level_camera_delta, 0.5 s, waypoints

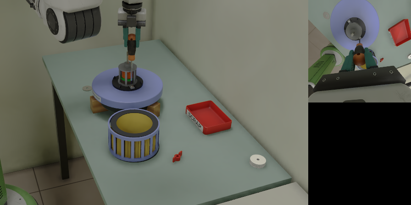R -55 705 1487, 0 100 -2, 100 0 -1, 30. Base. Camera 998, 2 54 84, 100 -3 0

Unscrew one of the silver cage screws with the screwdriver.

R500507501500503500491 B500500500
